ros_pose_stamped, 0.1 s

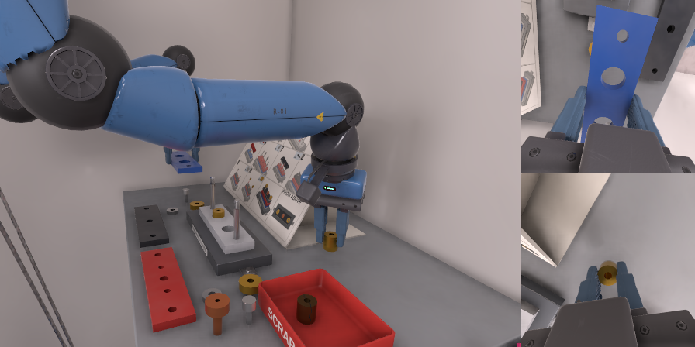R 592 -119 916, 18 16 -97, 68 -73 0, 24. L 407 253 987, 0 0 -100, -100 0 0, 54. Base. Camera 269 -539 1159, 39 88 -26, 92 -40 3
right_pose: {position: {x: 0.5918, y: -0.1190, z: 0.9165}, orientation: {x: -0.924, y: -0.362, z: -0.114, w: 0.044}}
right_gripper: {position: 0.0236}
left_pose: {position: {x: 0.4065, y: 0.2526, z: 0.9869}, orientation: {x: -0.709, y: 0.705, z: 0.000, w: 0.000}}
left_gripper: {position: 0.0536}
base: {forward: 0.0000, left: 0.0000, turn_left: 0.000}

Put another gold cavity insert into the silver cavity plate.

right_pose: {position: {x: 0.5892, y: -0.1275, z: 0.9169}, orientation: {x: -0.970, y: -0.210, z: -0.120, w: 0.026}}
right_gripper: {position: 0.0122}
left_pose: {position: {x: 0.4061, y: 0.2525, z: 0.9880}, orientation: {x: -0.709, y: 0.705, z: 0.000, w: 0.001}}
left_gripper: {position: 0.0399}
